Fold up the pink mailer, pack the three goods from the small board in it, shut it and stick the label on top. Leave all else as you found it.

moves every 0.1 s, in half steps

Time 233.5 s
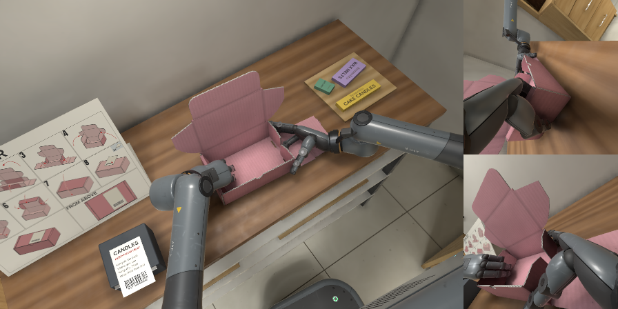C561 R518705361417527452453512587096t513482619i533642598m506645609r488538604e632649315 L475709343488591539409505459023t517475624i525434623m506436624r486452563e468656231

R492512488496496500500
Ri500498503r500502502
Ri500499501r500504502
Rr499506503
R493510490r499507504
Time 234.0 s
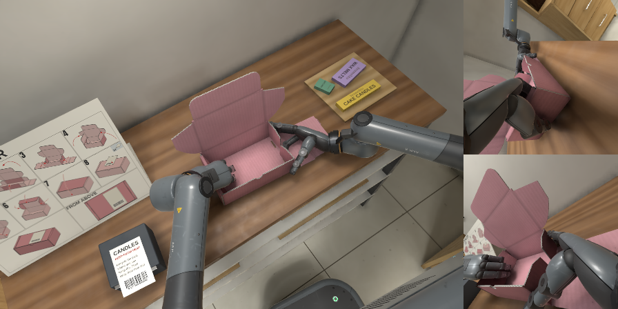C561 R518705361417527452453511588096t512482620i533642598m506645609r488538605e631649314 L475709343487591539409505459023t517475624i525434623m506436624r486452563e468656230

R498504504497496499500r499508504 L507496503
R501498516500496500500i500497503r499507505 L504498502
R501498521498494501500e489494517 L499498503
R500500514497492499500 L498500501
R494504506494486499500 Lm500501500
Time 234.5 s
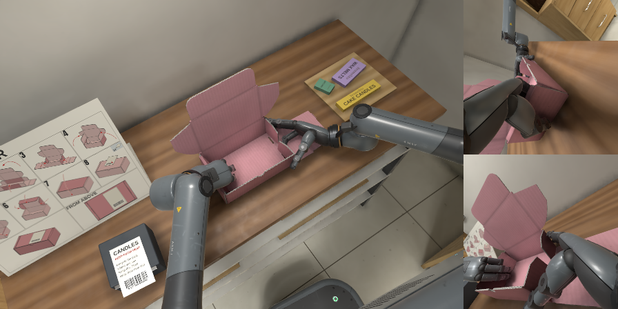C561 R518704364418527449450511586096t513483620i533640600m506645609r487544609e630648317 L475709344488591539409505459021t518473624i525434623m506436624r486452564e468656231

R489508498492480498500
R488512493494484499500i500500501r501492494
R491514489i500500501 L501500502
R496516486i500497503r501491492
R497516488i499493507m500498501r501492493
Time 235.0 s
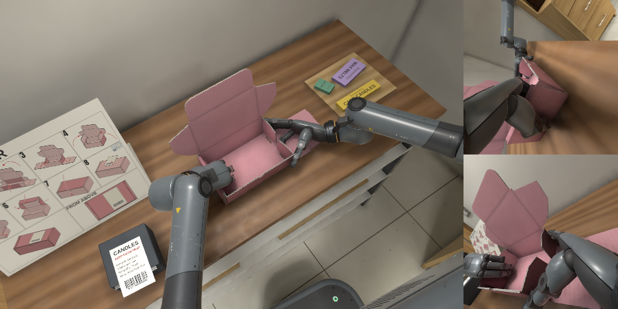C561 R517705364423526442443513581096t514483620i533643596m506646609r488538604e625648320 L474709343487591539409505459021t518474624i525434623m506437624r486452563e468656230

Ri499492509m500497502r500495496
Rm500497502r500499501
hold
hold
Rt499494497i499496504m500501500r499508506
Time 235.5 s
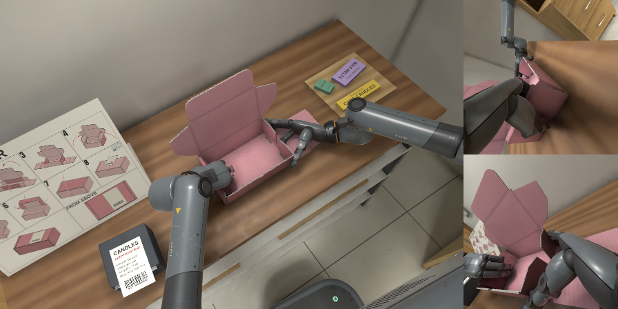C561 R517705364422526443444512582096t514483620i533642598m506644610r488534602e625648319 L474709343487591539409505459021t518474624i525434623m506437624r486452563e468656230

Rt499489494i500495505m500499502
Rt499488493i499494506m500498503r499508506
Ri499495506m500498502r499509506
hold
Rt500499500i499494507m500499500
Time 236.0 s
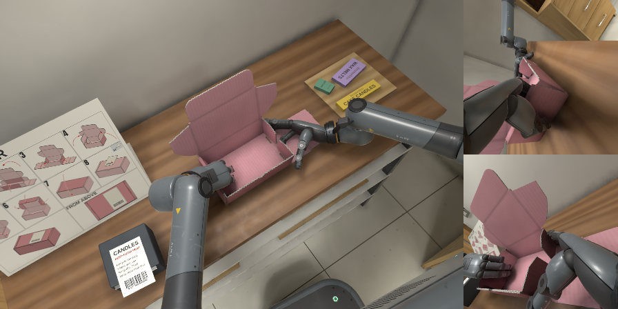C561 R517705364422526443444513582096t513470613i533642598m506646609r488539606e626648319 L474709343487591539409505459021t518474624i525434623m506437624r486452563e468656230

Ri499492509m500500499r499508504
Ri499491510r499507503
Rt500499499m500499500r499507502
Ri499490510m500499501
R496514491m500500501r500505503
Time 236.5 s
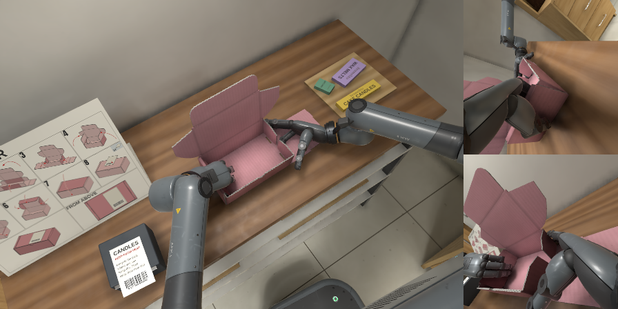C561 R517705364422527443444513582096t513471613i533641599m506645609r488540605e626648319 L475709343487591539409505459021t518474624i525434623m506437624r486452563e468656230

Ri499490510m500498503r500504504
Rm500500501r500503504
R498508494i499491508r500502503 L503502505501500497500t499496500i500501501m500503501r501508503
R504496500498498501500i499493506m500500499r500501503
R505492511500498500500i500496503m500501499 Li500502501m500504501
